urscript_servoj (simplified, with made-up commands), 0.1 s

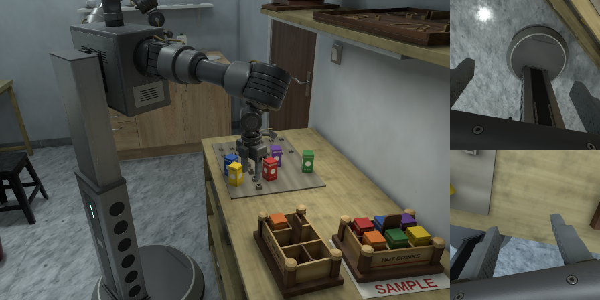R joints 76 88 -107 135 -67 -23 -41, 244 -469 154, 0 0 -100, -11 -99 0, 58. L joints 136 29 -111 144 -59 25 -156, 338 190 417, 0 0 -100, 0 -100 0, 110. Torso joints 865. Base. Camera -519 -1152 770, 61 65 -46, 72 -69 -2
right: servoj([1.3186, 1.5360, -1.8731, 2.3535, -1.1636, -0.3930, -0.7212])
right: rq_move(120)
left: servoj([2.3671, 0.5034, -1.9390, 2.5125, -1.0325, 0.4392, -2.7144])
left: rq_move(0)
set_torso([0.865])
set_base([0.000, 0.000, 0.0000])

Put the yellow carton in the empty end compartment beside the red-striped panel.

right: servoj([1.3580, 1.3222, -1.9141, 2.3962, -1.2181, -0.4283, -0.5586])
left: servoj([2.3635, 0.5045, -1.9411, 2.5121, -1.0329, 0.4355, -2.7170])
set_torso([0.866])
